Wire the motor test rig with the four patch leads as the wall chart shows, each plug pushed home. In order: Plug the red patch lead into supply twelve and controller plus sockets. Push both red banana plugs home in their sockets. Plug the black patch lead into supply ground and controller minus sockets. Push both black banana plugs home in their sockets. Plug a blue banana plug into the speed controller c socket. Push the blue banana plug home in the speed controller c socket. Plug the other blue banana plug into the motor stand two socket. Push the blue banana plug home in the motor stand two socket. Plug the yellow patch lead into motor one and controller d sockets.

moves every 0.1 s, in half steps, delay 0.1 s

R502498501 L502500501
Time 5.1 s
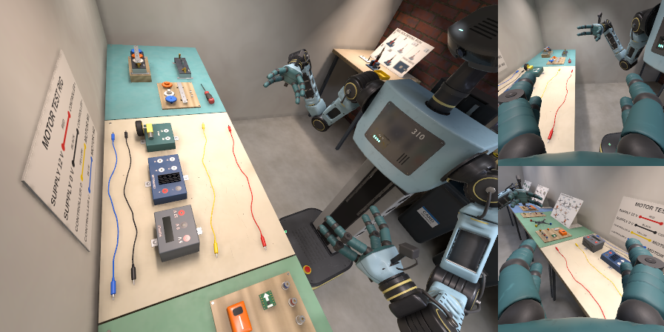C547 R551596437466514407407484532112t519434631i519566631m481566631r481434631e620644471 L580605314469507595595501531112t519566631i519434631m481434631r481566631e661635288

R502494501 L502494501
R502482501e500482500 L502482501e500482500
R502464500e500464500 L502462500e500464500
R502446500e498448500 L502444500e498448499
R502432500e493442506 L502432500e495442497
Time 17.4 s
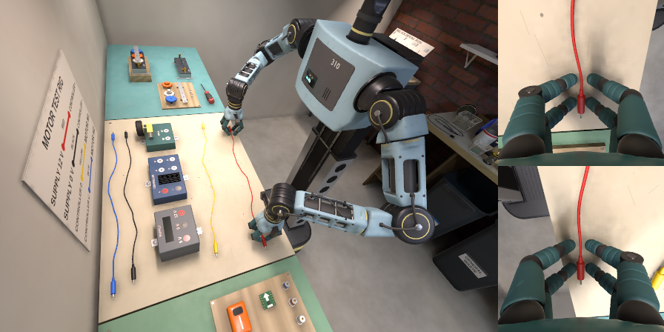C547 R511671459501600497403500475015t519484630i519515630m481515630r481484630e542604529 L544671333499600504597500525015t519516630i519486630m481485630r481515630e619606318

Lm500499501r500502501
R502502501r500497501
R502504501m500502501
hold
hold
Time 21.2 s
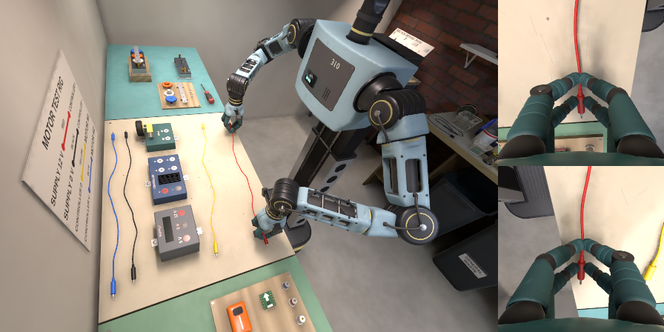C547 R511666459501600497403500475000t519498632i519508632m481511630r481490630e541602530 L544666333499600504597500525000t518504632i519493633m481489631r481510631e620605317

hold
R501486487497516503500 L493486506503492503500
R501474473491532506500 L484474510506482509500
R499468457484546510500 L469468514514472515500
R497472447477552514500 L459468517518464522500
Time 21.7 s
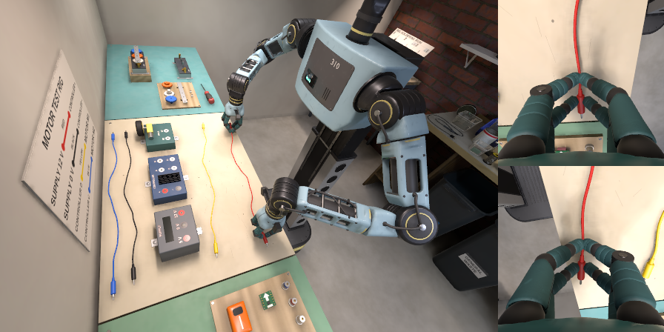C547 R511664456498600494401498485000t519498632i519508632m481511630r481490630e542604529 L542664334496600506595502531000t518504632i519493633m481489631r481510631e620605317

R494476436469556516500 L451470517523460527500
R491478426466554519500 L446470516524460531500
R489478416460550521500 L443470511525460533500
R482478407455546524500 L440472507527462532500
R477478401448536524500 L438470501527464534500
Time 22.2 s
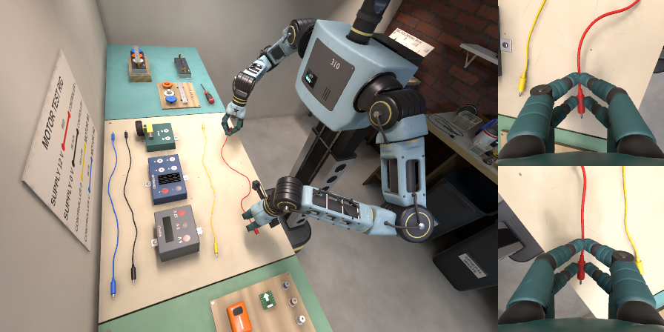C547 R508659442481595476404487524000t519498632i519508632m481511630r481490630e549611524 L531658337474595518582512556000t518504632i519493633m481489631r481510631e621609321

R473478393442528523500 L438468499529464534500
R467478389437514520500 L437466496529466534500
R463478388435504519500 L436464492530466536500
R458480391433494513500 L435462488530468536500
R454480394432486509500e473508476 L436462485530468536500
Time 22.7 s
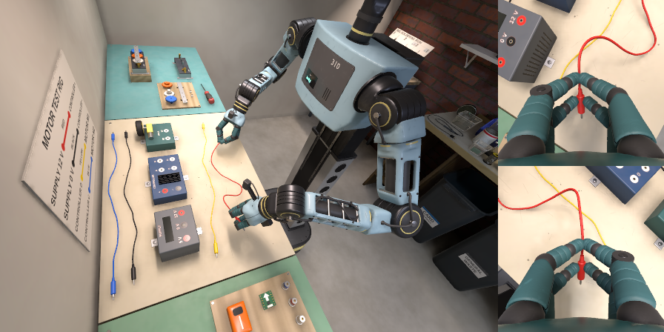C547 R502655421464578449411487543000t518498632i519508632m481511630r481490630e555618518 L519652337451583526564514575000t518504632i519493633m481489631r481510631e622613326

R448478396433480503500 L436460485530468538500
R444476397434478499500 L439462487528468538500
R440476404441480495500 L446466489524470535500
R442478412447482493500 L451472494519472532500
R437478415455490493500 L456474497515472533500
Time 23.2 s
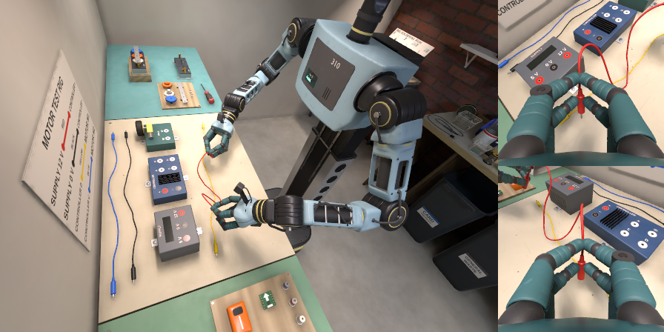C547 R492650398472546416406504534000t518498632i519508632m481511630r481490630e544619512 L505644334426562528542510590000t518504632i519493633m481489631r481510631e620619334

R424480412459502494500 L452476500513470536500
R415480404464516495500 L451478502512468540500
R419484403469530502500e499540385 L450480507510468541500
R429486409476544510500e555562368 L453484510509468541500
R441492424482554519500e592564359 L456490515507468544500
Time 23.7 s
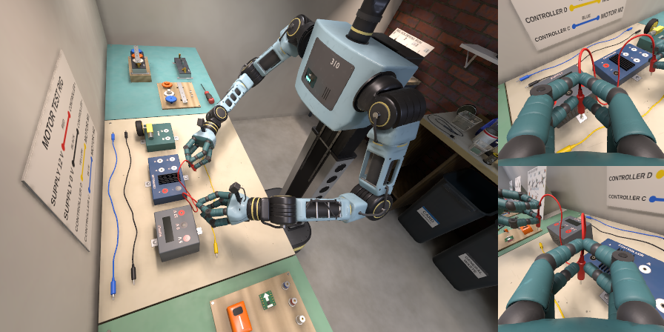C547 R476645376469519407408517534000t518498632i519508632m481511630r481490630e530621491 L493638334408536514518508598000t518504632i519493633m481489631r481510631e617626349

R449500439486558526500e602550358 L456494520505468544500
R457508453490560532500e582528368 L457500524502466547500
R463514462492560535500e550506380 L457506526501466545500
R469520469499556537500 L465518524500470541500
R475524473505548536500 L475526517500478533500
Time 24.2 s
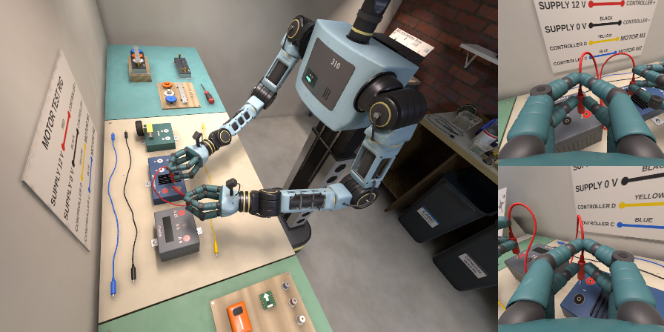C547 R466644365437502422423508563000t518498632i519508632m481511630r481490630e542626470 L484637337400508495496507600000t518504632i519493633m481489631r481510631e614628356

R485518483506534525500 L489524507497486521500
hold
hold
hold
hold
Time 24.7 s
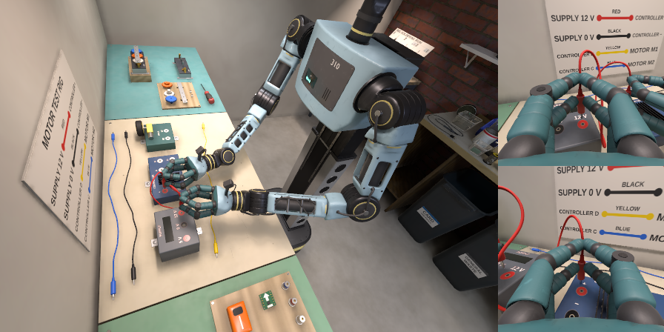C547 R462647362422493438438495579000t518498632i519508632m481511630r481490630e543623457 L481640338401493485484506599000t518504632i519493633m481489631r481510631e609625344

hold
hold
R500510500 L500510500502500500500
R499518502 L498520500501500498500
R499522502 L498524500
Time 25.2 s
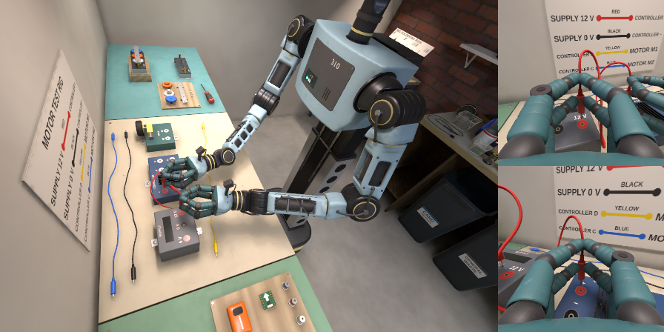C547 R462648362422493438439495579000t518498632i519508632m481511630r481490630e542623456 L481641338401493485484505599000t518504632i519493633m481489631r481510631e609625343

R499518504 L498518500
R500514502 L500514502
R500512502 L500512502
R500512502 L500512502
R500512502 L499512502
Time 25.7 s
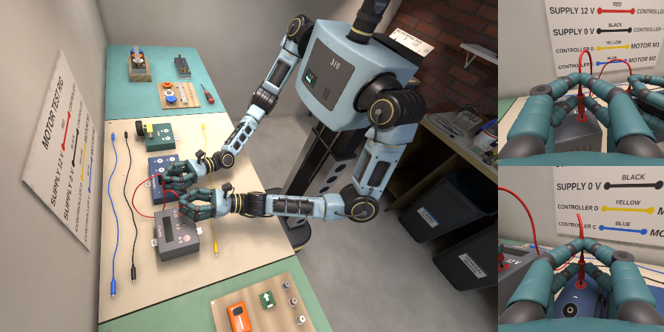C547 R462652362422493438439495579000t518498632i519508632m481511630r481490630e540621455 L480645338401494485484505599000t518503632i519493633m481489631r481510631e607625342

R499510502
hold
hold
hold
hold
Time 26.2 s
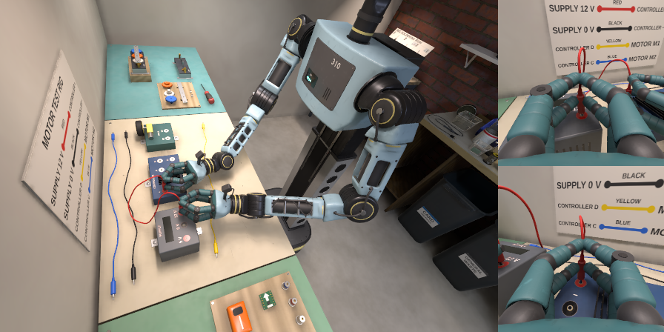C547 R462653362422492438439495579000t519498632i519508632m481511630r481490630e539621454 L480646338401494485484506599000t519503632i519493633m481489631r481510631e606625342

hold
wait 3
R500506502
Rt500519489i500472483m500477488r500522488
Ri500470482m500476487r500524487
R499506502
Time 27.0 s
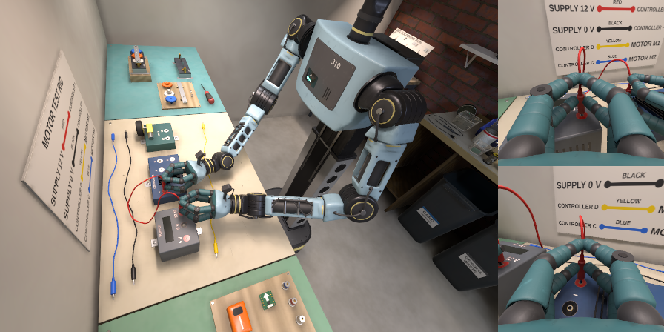C547 R461653362422492438439495579000t519498632i519508632m481511630r481490630e539621454 L480646338401494485484506599000t519503632i519493633m481489631r481510631e606625342

Rm500476487
R500506500t500519488e490496501
Rr500524486
R500508502
hold
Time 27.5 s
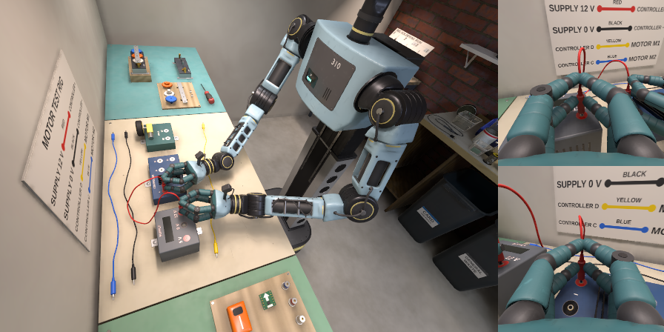C547 R461653362422492438439495579000t519498631i519508632m481511630r481491630e538620454 L480646338401494485484506599000t519503632i519493633m481489631r481510631e606625342

Rt500519489
hold
hold
R499502502t500518489i500472482m500477487r500523487 Li500524487
Rt500511492i500479487m500482491r500517491 L500500502t500491494i500517490m500516492r500485493
R500500502t500496497i500496495m500494497r500505497 Lt500503498i500503496m500504497r500496498
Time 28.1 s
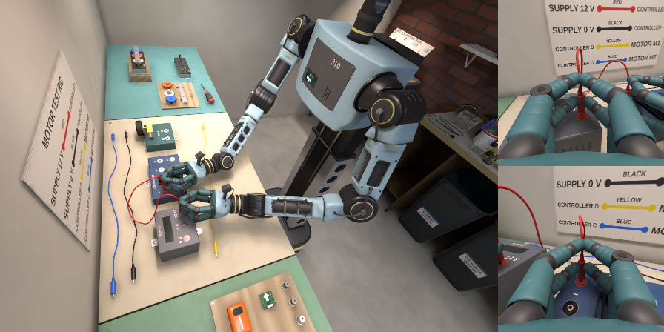C547 R461653362422492438439495579000t519498631i519508632m481511630r481491630e538620454 L480646338401494485484506599000t519503632i519493633m481489631r481510631e606625342

R500498502t500485500i500509499m500504501r500495501 L500498500502500500500t500512499i500492498m500496499r500505500
R496496501502500491500t500484501i500512500m500506501r500493501 L495494497509500494500t500512500i500490499m500494500r500506500
R492492500502500483500t500488501m500506501r500493501 L493490496514500488500i500491500m500494500r500506500
R492490500500500484500i500506501 L493488498512500489500m500496500
Rt500499500m500501500r500498500 Lm500499500r500501500
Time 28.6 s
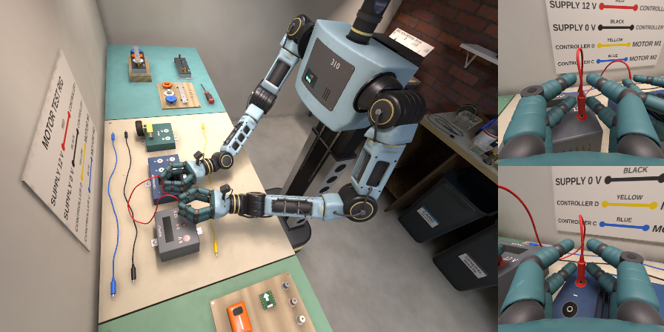C547 R460653361421496438439497579018t519482631i519517631m481515631r481485631e539621455 L479646338401497485484502599014t519515631i519486631m481485631r481516631e607626344

Rt500501500
Ri500499500r500501500
hold
Rt500501500
Rt500504500i500495500m500495500r500505500 L502500501t500495500i500505500m500505500r500495500
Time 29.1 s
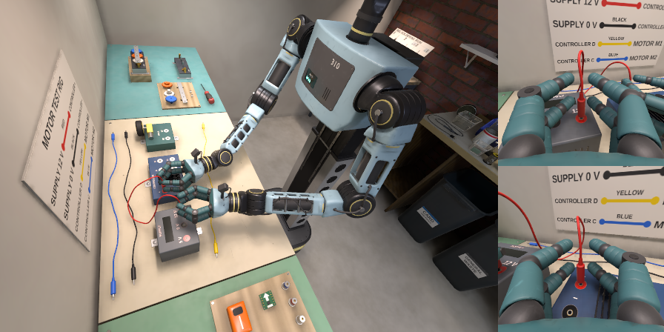C547 R460652361421500438438500579019t519482631i519518631m481517631r481483631e540622455 L479645337401501485485500599017t519517631i519484631m481483631r481517631e608627347

R503496503500500498500t500504500i500495500 L502500501500500502500
Rt500505500i500495500m500495500r500505500 Lt500495500r500495500
Rt500505500i500495500m500495500r500505500 Lt500495500i500505500m500505500r500495500
Rt500505500i500495500m500499500r500501500 Lt500495500i500505500m500501500r500500499
Rt500505500i500495500m500500499r500500499 Lt500495500i500505500m500500499r500500499
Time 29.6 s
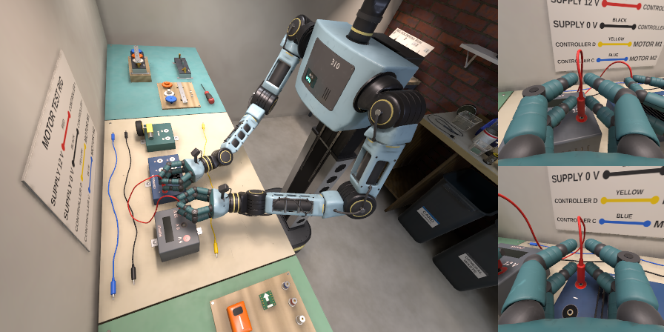C547 R460652362421500438438500579006t519489631i519511631m481513632r481487632e540622456 L479645337401500485485499599003t519509631i519490631m481487632r481513632e608626346

Rt500505500i500495500m500500499r500500499 Lt500494500i500505500m500500499
R500500502t500505500i500495500 Lt500494500i500505500
Rt500505500i500494500 Lt500493499i500507499
Rt500506499i500493499 Lt500497499i500506499r500501500
Rt500503499i500496499r500501500 Lt500483491i500523487m500520491r500481491
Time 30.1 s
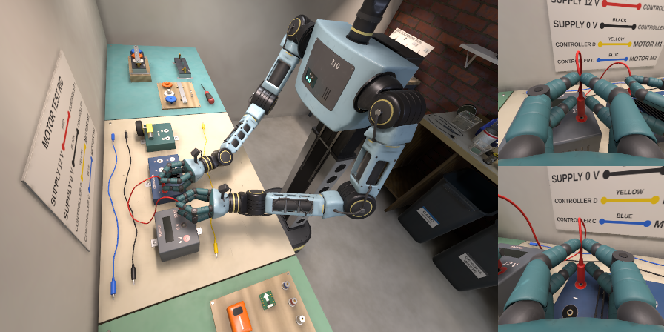C547 R460652362421500438438500579000t519492632i519509633m481513631r481486631e540622456 L479645337401500485485499599000t518507633i519490633m481487631r481514631e608626346

Rt500516491i500476486m500479490r500521490 L500500500t500471481i500539471m500537477r500464477
R502500501t500528481i500460469m500463475r500538475 Lt500463471i500548453m500545461r500455462
Rt500536472i500452453m500455461r500546460 Li500548454m500544462
R502502501i500453454m500456462r500545461 L502502501r500457463
R503506503t500535473 L502506501
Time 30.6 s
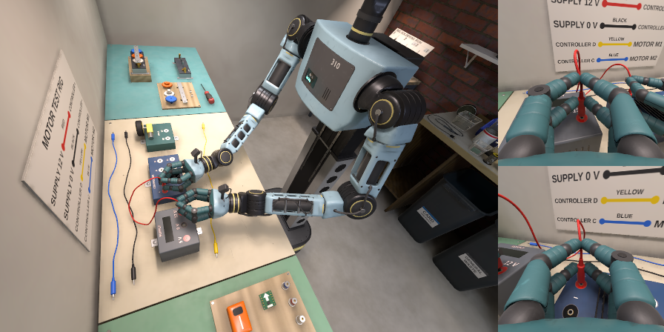C547 R460652361421500438438500579000t519493632i519507632m481510630r481490630e540622456 L479645337401500485485499599000t518506632i519491633m481490630r481511630e607626345

R503508503 L503508503
R503512505 L503512503
R501514504 L500516502
R501518504 L500518502
R500522502 L500520502
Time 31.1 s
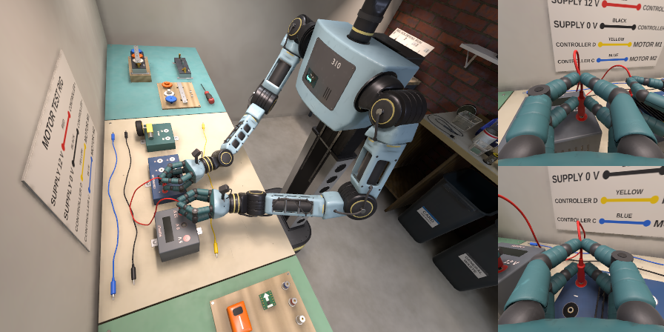C547 R460653362421499438438500579000t519493632i519507632m481510630r481490630e539621455 L479646337401499484484500599000t518506632i519491633m481491630r481511630e607626344

R500524502 L500524502
R499524502
R499524502
L498516500
hold
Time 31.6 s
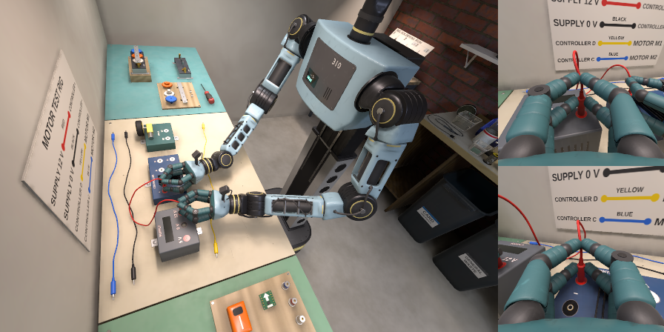C547 R460654362421498438438500579000t519493632i519507632m481510630r481490630e538620454 L479647338401498484484500599000t518506632i519491633m481490630r481511630e606625343

hold
R500508502 L498508500
R500500502 L498502499
R500496502 L498498499
R500494502 L500496500
L500496500
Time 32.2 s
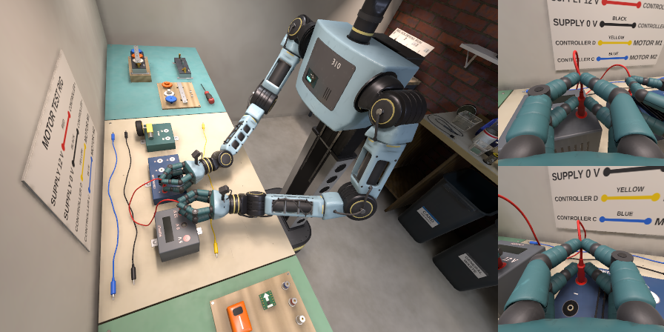C547 R460654362421500438438500579000t519493632i519507632m481510630r481490630e539622455 L479647337401499485485500599000t518506632i519491633m481491630r481511630e607626344

hold
hold
hold
Rt500531477i500457461m500460467r500540467 Lt500468476i500544460m500539468r500460468
Rt500514490i500476483m500477486r500523486 L500498502t500486489i500526482m500522486r500477486
Rt500492498i500505497m500503499r500497498 Lt500508498i500497496m500497499r500502499
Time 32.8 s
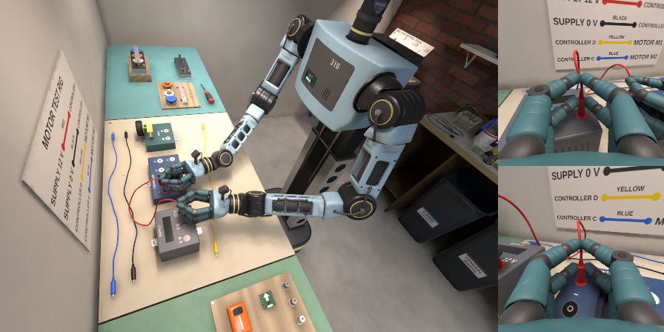C547 R460654362421500438438500579000t519492631i519508632m481511630r481489630e540622455 L479647337401500485485499599000t518506632i519492632m481490630r481511630e607626345

Rt500484500i500516499m500513501r500487501 Lt500517499i500485499m500487501r500512501
Rt500482501i500519500m500515501r500485501 Lt500518500i500482500m500485501r500513501
R503500503i500516501m500514501r500487501 Li500485501m500486501r500513501
Rt500495500i500507500m500506500r500494500 Lt500504501i500494501m500494501r500505501
Rt500501500i500501500m500501500r500499500 Lt500499500i500499500m500499500
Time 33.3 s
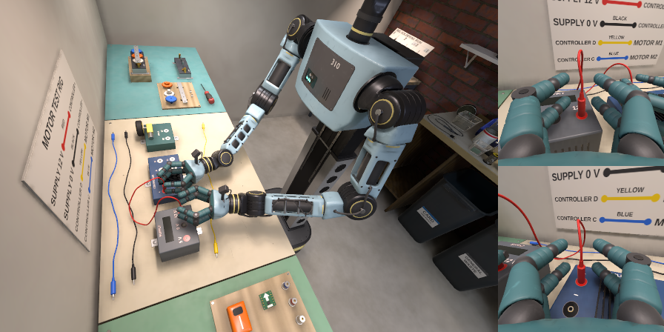C547 R460653362421500438438500579034t519475631i519524631m481525631r481475631e540622455 L479646337401500485485499599032t518525631i519476631m481476631r481524631e607626345

Rt500502500 Li500501500r500498500
Rt500501500 Lt500499500
R508498508r500501500 L511500503m500501500r500499500
R521498519 L528498505
R529488542504490501500e524530570 L536488505495508495500
R529468573514472505500e521536623 L536468503484522486500
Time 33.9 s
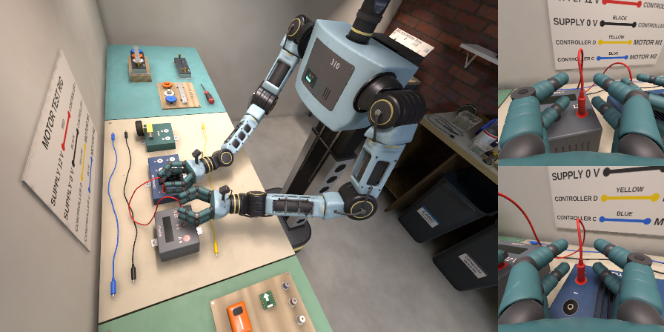C547 R461654362421500438438500579032t519476631i519524631m481524631r481476631e541623457 L480647337401500485485499599031t518523631i519477631m481476631r481523631e609626345

R525454597525454508500e509528657 L527454501476536477500
R518450611532442510500 L520452497470544473500e526490487
R514450612537438509500e472488658 L515456494467548469500e510484466
R510454611543440507500e453466648 L514464490468548465500e497472441
R505456608549444504500e438448636 L514466488468548463500
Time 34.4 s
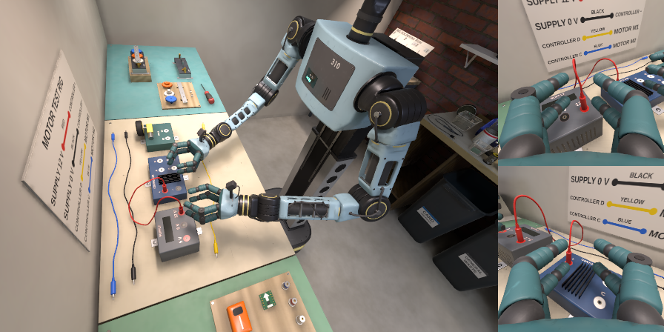C547 R466646382445511417417484554032t519476631i519524631m481524631r481476631e542626490 L486639338402516509512517598030t518523631i519477631m481477631r481523631e616623340

R503458607552446503500e426432622 L517470487467546461500
R500460603555450498500e423422602 L521470486469544458500
R498462598560456493500 L524470488468542457500
R494464590563464488500 L529472486468540455500
R490466583566470483500 L533474485467538453500
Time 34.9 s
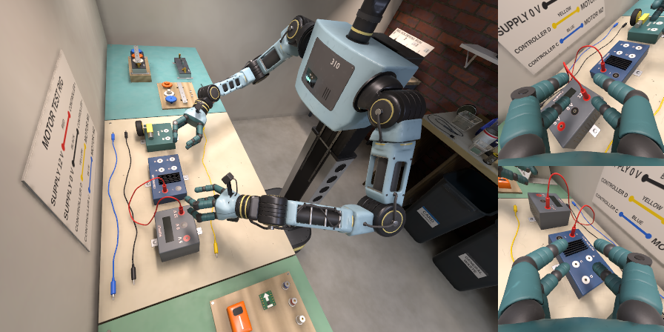C547 R467640401473540413405473517032t519476631i519524631m481524631r481476631e531615508 L489634336415543530544529585030t518523631i519477631m481477631r481523631e612615326

R487468578567476479500 L539476484469536450500
R484468572568482474500 L543478483468532448500
R482470573570484474500 L545480482468530446500
R480470575570484474500 L544484480466528447500
R480472582570482476500 L544488478466526447500
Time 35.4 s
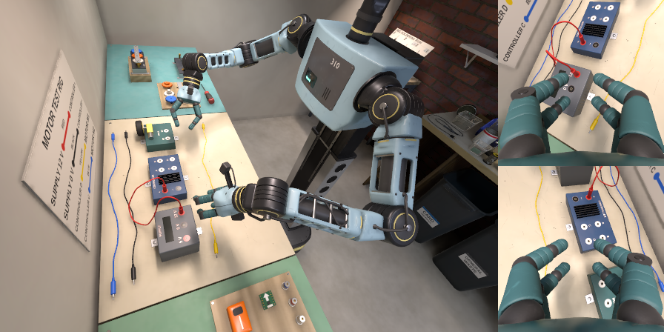C547 R466635416495578437402486490032t519476631i519524631m481524631r481476631e517602510 L497630332444576533573526564030t518523631i519477631m481477631r481523631e604603314

R480474590569478478500 L540492479464524447500
R480480598568476485500 L536498478462524448500
R481486604566472491500 L530506482460524448500
R486498597557474498500 L525514483463522454500
R491510579544478501500 L519526487470518462500
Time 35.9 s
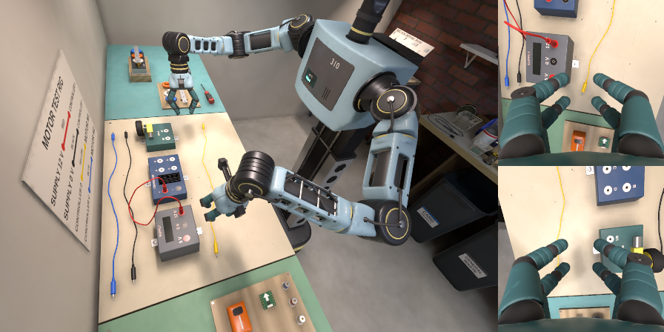C547 R462631437514598484405509471032t519476631i519524631m481524631r481476631e505590502 L506630327484597515590509543030t518523631i519477631m481477631r481523631e588595311

R495516553530486503500 L513528493477514475500
R499512529
hold
hold
hold
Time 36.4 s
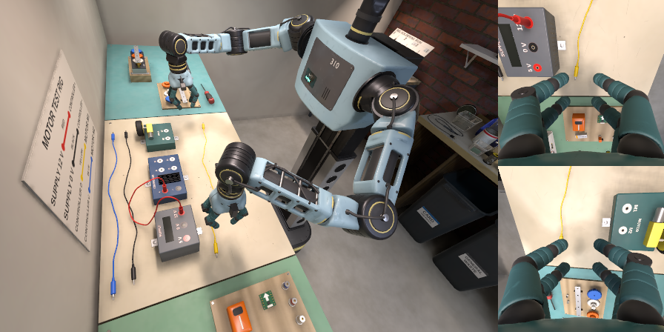C547 R461634446514599501407514465032t519476631i519524631m481524631r481476631e504589502 L508634325498600503594501535030t518523631i519477631m481477631r481523631e584595312

hold
B505500500
B515501500
B526501500
B535501500
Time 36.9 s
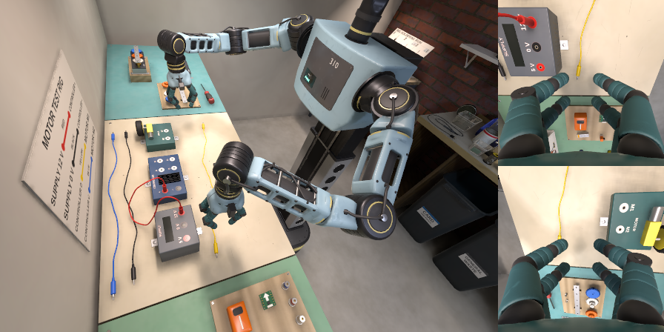C547 R457633444514599501407513465032t519476631i519524631m481524631r481476631e499589499 L504634323498600503594501535030t518523631i519477631m481477631r481523631e578595310

B543501500
B548501501
B551502501
B552502500
B550502500
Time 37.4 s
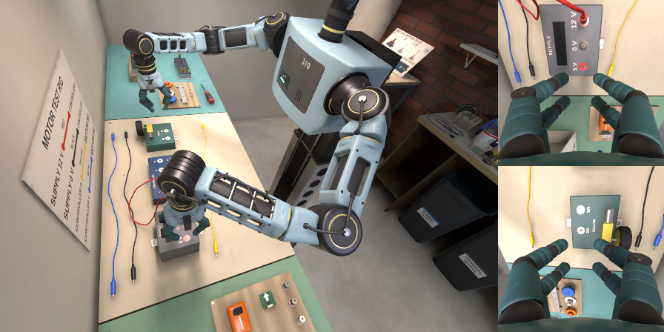C547 R432634434514599502407514465032t519476631i519524631m481524631r481476631e476589490 L480634313498600503594501535030t518523631i519477631m481477631r481523631e556595300

B546501500
B540501501
L505496503500500500500 B532501500
B522501500
B511500500
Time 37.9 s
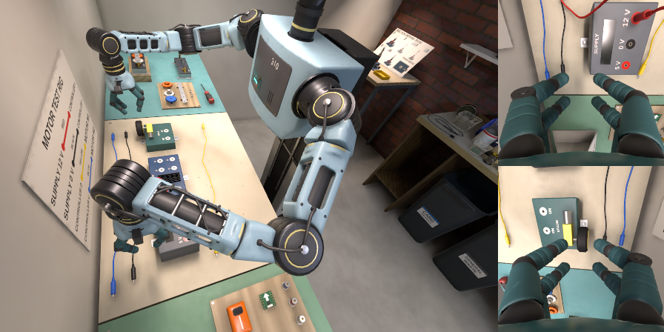C547 R415634427514599502407514465032t519476631i519524631m481524631r481476631e460589484 L463635306499600503594500535030t518523631i519477631m481477631r481523631e540595294

hold
L507498502
hold
hold
hold
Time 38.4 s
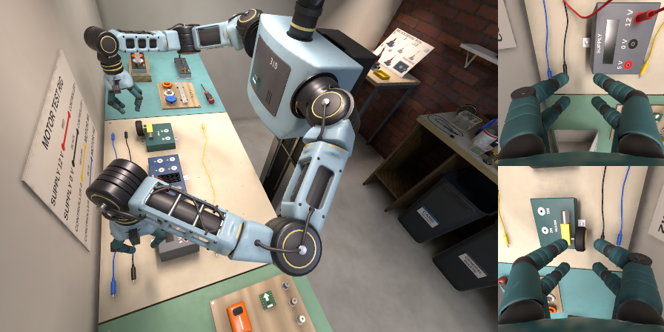C547 R415633427514599501407513465032t519476631i519524631m481524631r481476631e458589483 L462634306498600503594501535030t518523631i519477631m481477631r481523631e537595293

hold
hold
hold
R477538500495500505500 L477542491503498503500t500505500i500495500m500495500r500505500
R450578498492500508500 L450586482503498505500
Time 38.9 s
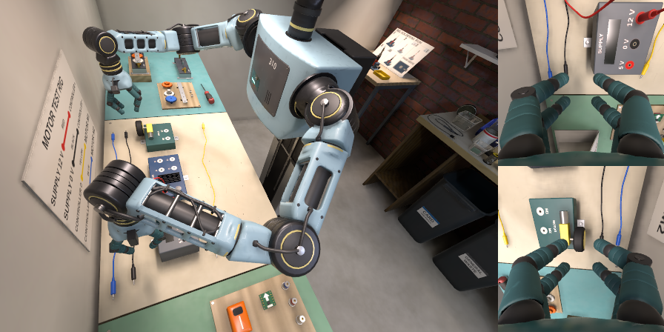C547 R414634427514599501407513465032t519476631i519524631m481524631r481476631e457589483 L462635305498600503594500535031t518523631i519477631m481477631r481523631e537595293

R441610495495500503500 L440622482503498503500
R452616492502500500500 L446630489498500500500
R473602492505500497500 L465612499496502499500
R488578495506500499500 L483586504495502497500
R500546498 L495552505
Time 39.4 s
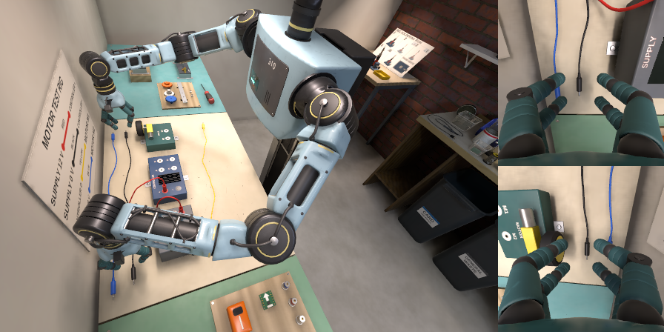C547 R404655425514599501407514465032t519476631i519524631m481524631r481476631e457594473 L451659303499600504593500536040t518528631i519472631m481472631r481528631e529601301

hold
hold
R502502501500500500500
hold
hold
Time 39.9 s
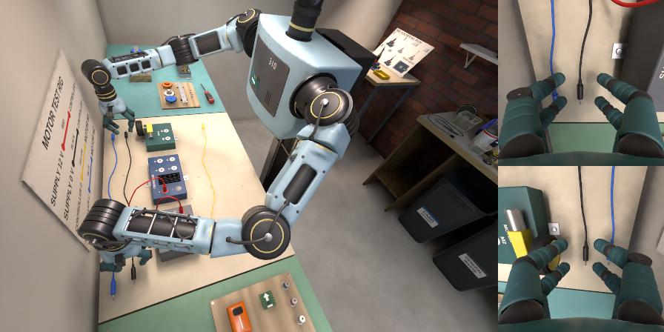C547 R404658425514599502407514465032t519476631i519524631m481524631r481476631e457594471 L451662304499600503594500535040t518528631i519472631m481472631r481528631e528601302

hold
R498514499 Lt500495500i500505500m500505500r500495500
R493532496 L502502500
R490546494 L502522500t500495500i500505500m500505500r500495500
R488550495 L500542498t500495500i500505500m500505500r500495500
R493544496 L500548500t500495500i500505500m500505500r500495500
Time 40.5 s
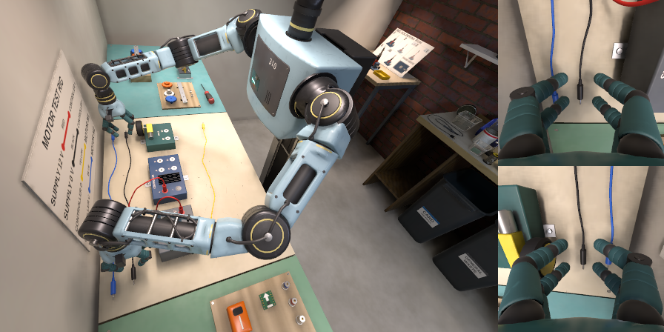C547 R403663424515599502407514465032t519476631i519524631m481524631r481476631e457595466 L451664303499600503593500536031t518523631i519476631m481476631r481523631e528602303

R498538499 L500542502t500499500i500501500m500501500r500499500
R500528500 L500528502t500491497i500514496m500514496r500486496
R502518501 L502518501t500499500i500501500m500501500r500498500
Lt500490497i500514495m500514495r500486495
R502504501 L502504501t500503502i500496502m500496502r500504502
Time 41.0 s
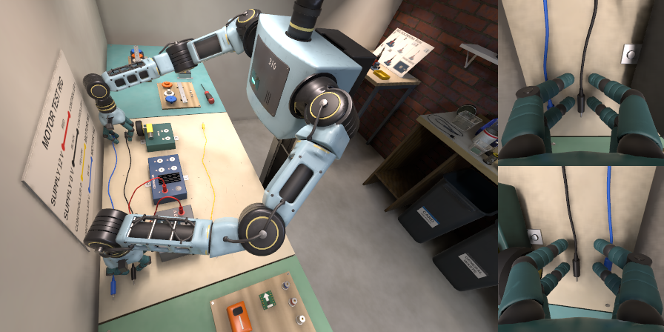C547 R402670424515599502407514465032t519476631i519524631m481524631r481476631e457596463 L451671303499600503593500536014t518516630i519485629m481485629r481514630e527603305

Lt500503501
Lm500493503r500507503
Lr500505501
Rm500500501 Lm500496501r500505501
Rt500505500i500496500m500496500r500505500 Lm500496501r500505501
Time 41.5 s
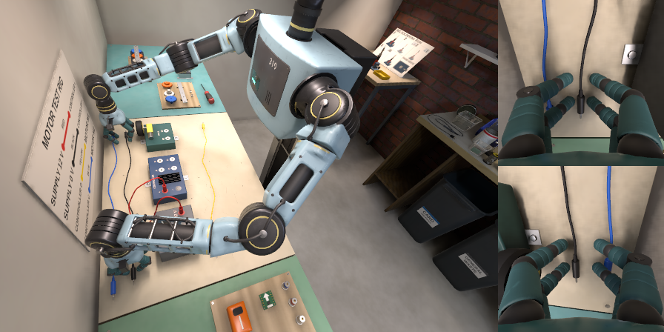C547 R402671424514599502407514465032t519476631i519524631m481524631r481476631e457597463 L451671303499600503593500536020t518519631i519482631m481484631r481517631e527604305

R502498500499500504500
R502498501496500509500t500505500i500496500m500496500r500505500 Lm500496501
R502500500495500514500t500503500i500496500m500496500r500504500 Lm500496501
R500500502494500516500t500504499i500494499m500495499r500506499 Lm500495501
R502502500492500517500t500505499i500493498m500493498r500508498 Lr500503501
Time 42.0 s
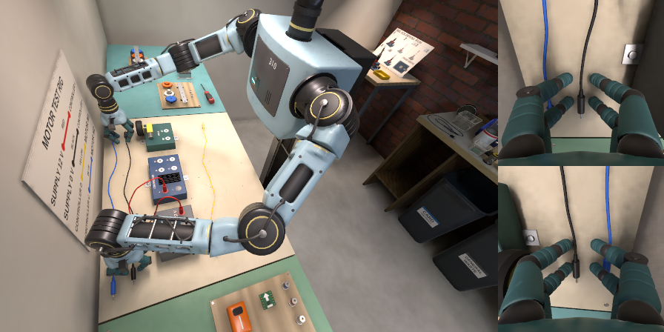C547 R402671424509600500407508465022t519482631i519519631m481519631r481481631e458597466 L451671303499600503593500536021t518519631i519482631m481482631r481518631e527604305

R500502500493500514500t500506498i500492497m500492497r500509497
R502504500t500499501i500501501m500501501r500498501
Rt500497501
hold
Lm500498501
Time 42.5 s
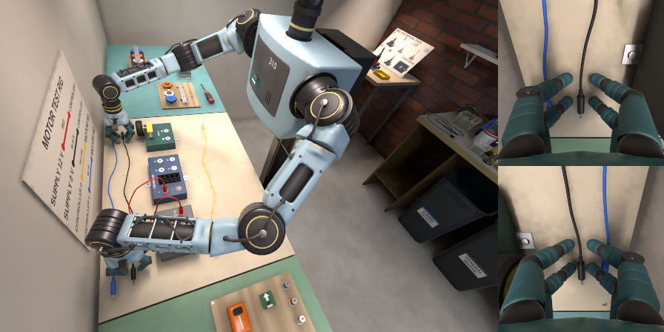C547 R401671424501600497406500465017t519483631i519516631m481517631r481485631e460599471 L451671303499600503593500536021t518519631i519482631m481480631r481519631e527604305

R502500501
Rr500497500
hold
Lm500499501
Rt500505500i500495500m500496500r500504500 Lt500495500i500506500m500505500r500495500
